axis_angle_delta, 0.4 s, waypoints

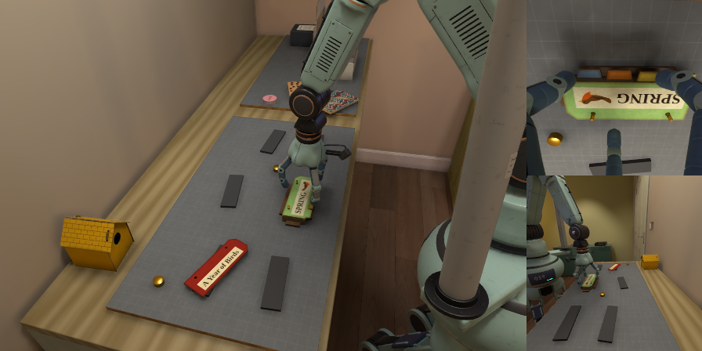R 352 185 55, 0 1 -100, -28 96 1, 93, tips 0 -53 146, 49 29 146, -46 26 147. Base. Camera -254 610 690, 70 -35 -63, -48 -88 -5

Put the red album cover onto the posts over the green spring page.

position: -0.1 0.0 0.3; gripper: 9.1; thumb: 0.0 0.0 0.0; index: -0.2 -0.2 0.0; middle: 0.0 0.0 0.0
